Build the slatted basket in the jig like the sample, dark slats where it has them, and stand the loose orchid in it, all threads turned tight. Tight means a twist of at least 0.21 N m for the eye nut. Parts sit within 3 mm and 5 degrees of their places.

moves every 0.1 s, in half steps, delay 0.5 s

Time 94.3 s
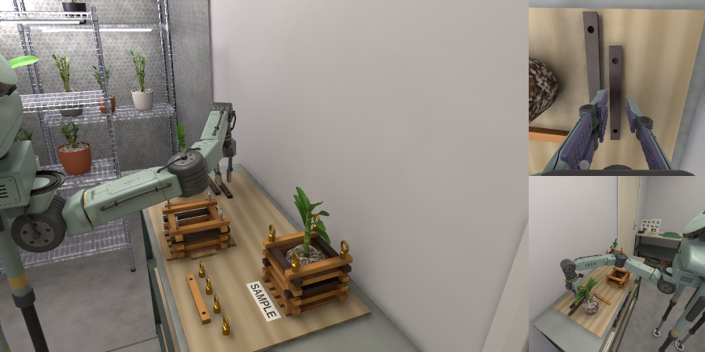C524 R463644560500600500592500540026e450601472

R502528501
R500520500
R500512500
hold
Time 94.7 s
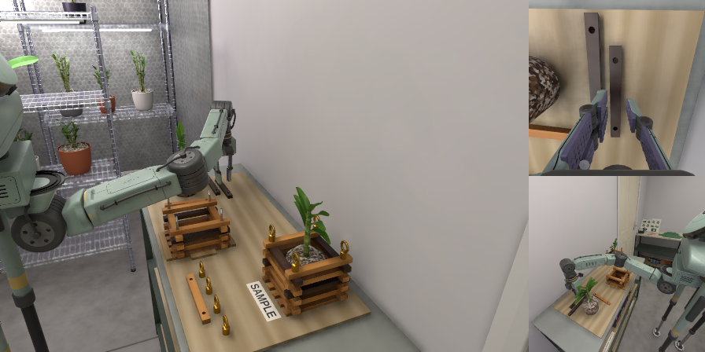C524 R463644560500600500592500540026e450600472

R502500501
R502500501
R502506501
R502512501
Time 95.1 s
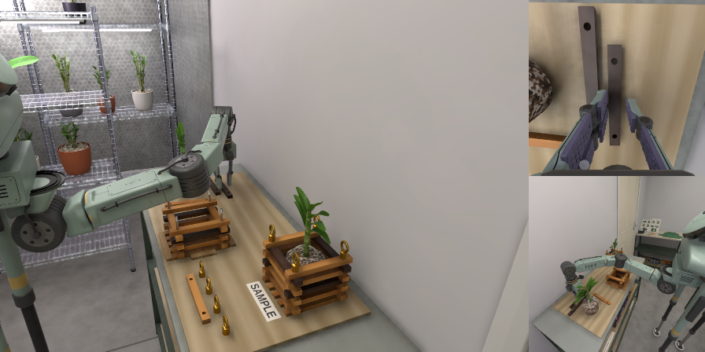C524 R463648560500600500592500540026e450603472

R502514501
R502516501
R500510500502500501500
hold
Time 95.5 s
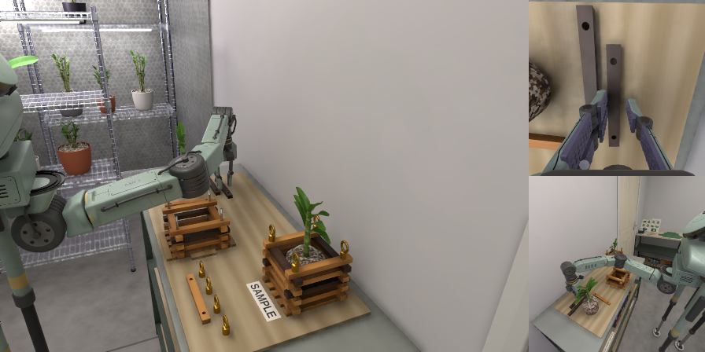C524 R463649560500600500592500540026e450603472

R500498500
hold
R500500500500502500483
hold
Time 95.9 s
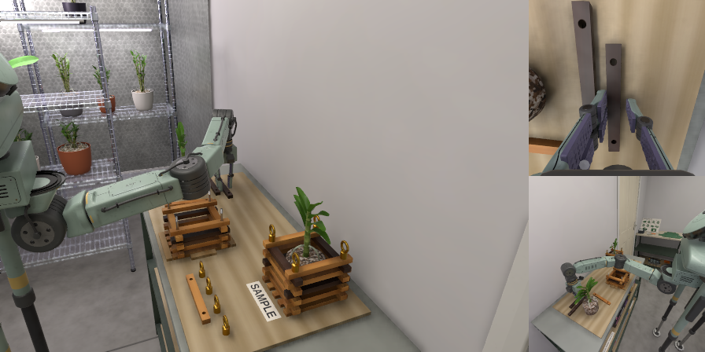C524 R463651560500600500592500540026e451604472

R500500500500500500500
hold
hold
hold
R500496500
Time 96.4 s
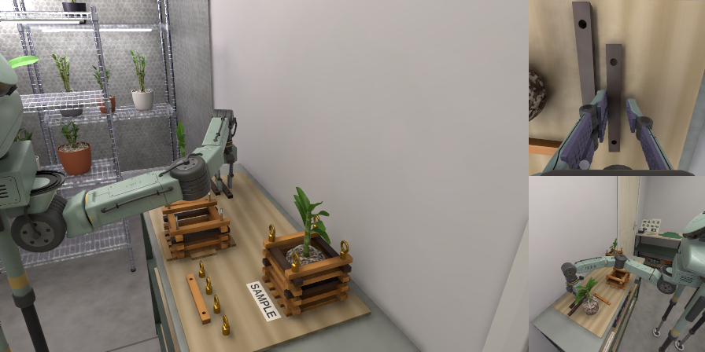C524 R463651560500600500592500540026e451605472

R501478498
R499454491e496472499
R500426466e501458475
R502410439e506452449
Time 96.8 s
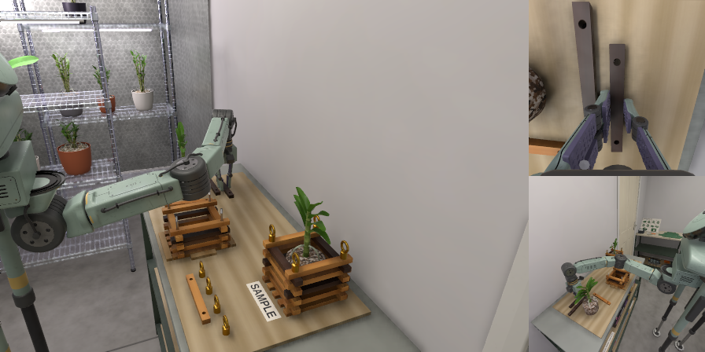C524 R463651560500600500592500540017e451605471

R503410412e512456423
R502422396e512464411
R504434386e510472399
R504442380e505476395
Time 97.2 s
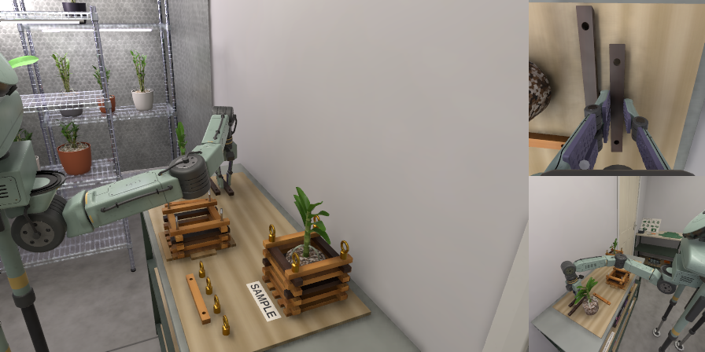C524 R463647559500600500592500540017e451602471

R503452377e500482391
R501458377e489472387
R502464375e478464383
R503470371e473476383
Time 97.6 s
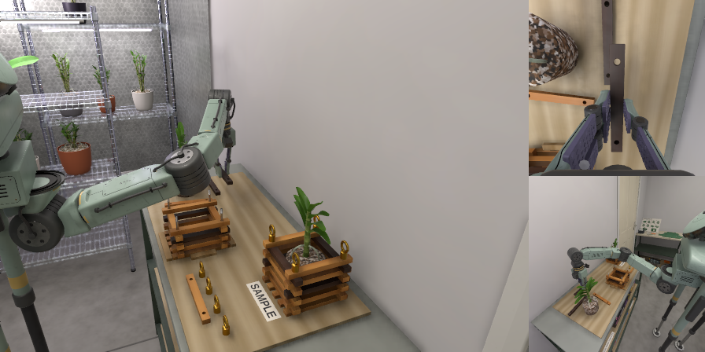C524 R464629544500600501592499540017e452594457

R503480371e473498390
R505490374e470508393
R503502388e461496400
R501514413e462492420
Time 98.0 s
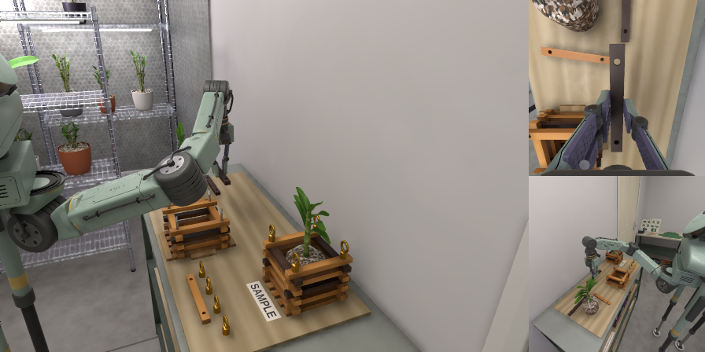C524 R464619519500600501592499540017e452589434

R500520449e476498450
R501518479
R501510496
R500504500
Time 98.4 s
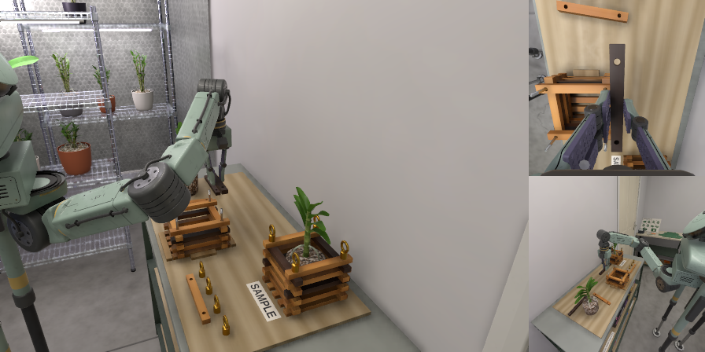C524 R465614493500600501592499540017e446586411

hold
hold
R502502501500502500500
R502506501
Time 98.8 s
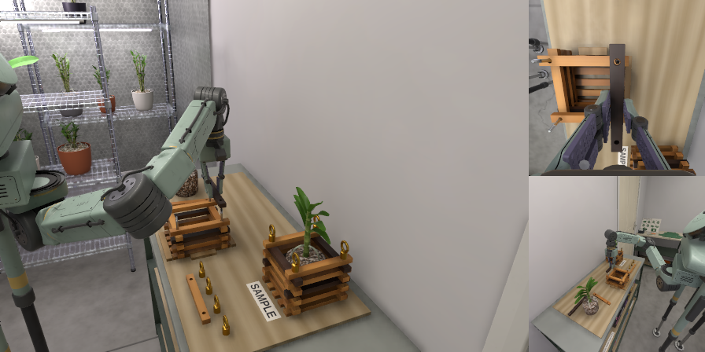C524 R465617481500600501592500540017e441586399

R502510501
R500512500
R500514500
R500516500
R500534500
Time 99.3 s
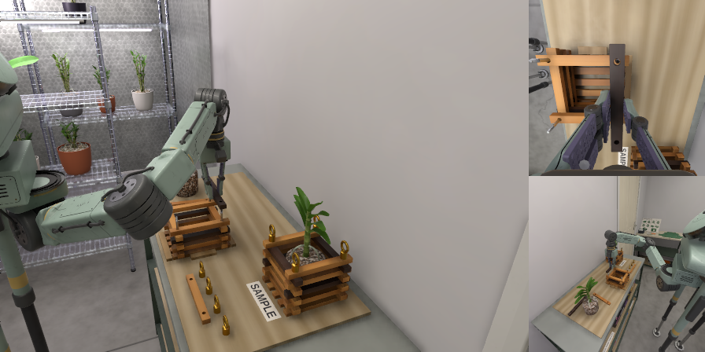C524 R465618481500600500592500539017e441586399

R500548500
R500542500e501516492
R500524500
hold
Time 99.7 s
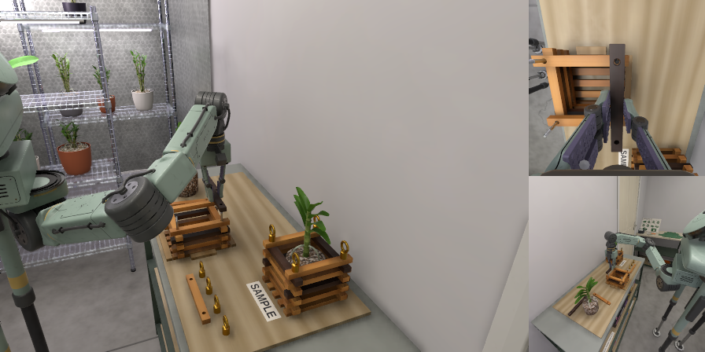C524 R465620481500600500592500539017e442588399

R500502500
hold
hold
R500502500500500500513
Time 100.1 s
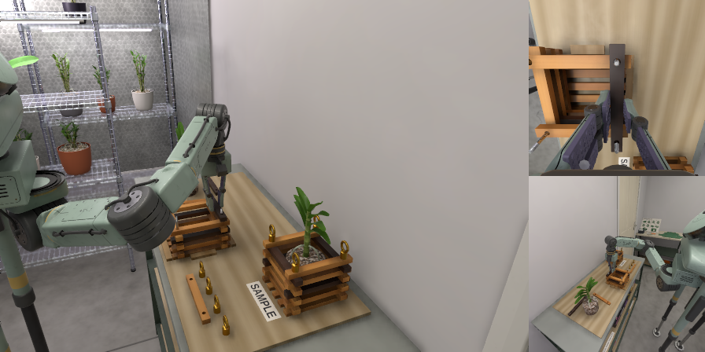C524 R465628481500600500592500539017e443592397

hold
hold
hold
hold
hold
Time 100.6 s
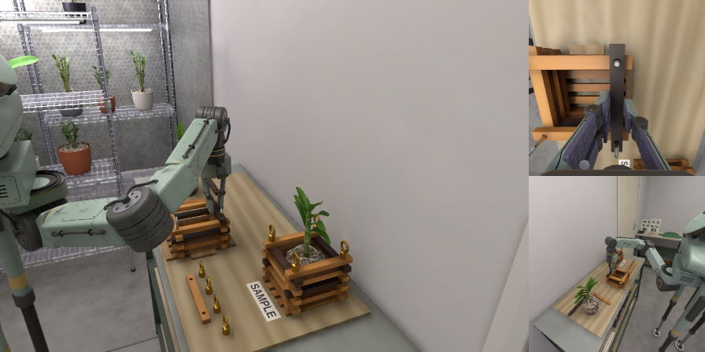C524 R465629481500600500592500539017e442592397

R500488500
R500468500
R498446516
R492434544e507456550
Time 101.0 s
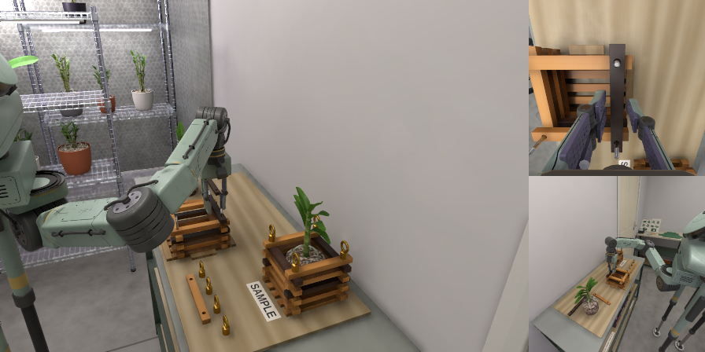C524 R465629481500600500592500539030e442592397

R486440576e514452576
R482460600e519460592
R480482616e523472605
R480498623e521480608
R479510625e516488611
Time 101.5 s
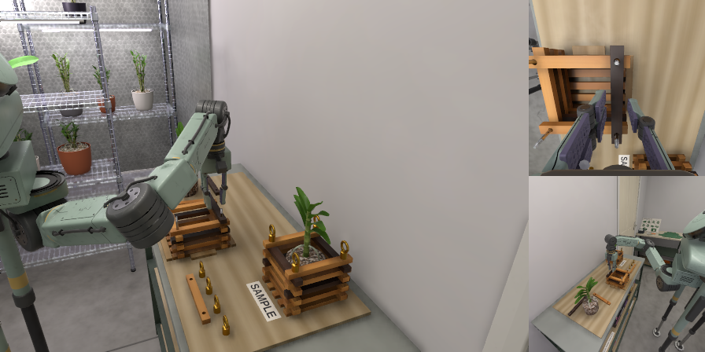C524 R465623482500600501592500539030e442590399

R481518619e511498607
R480526621e509506608
R480534621e504510608
R479542618e501516607
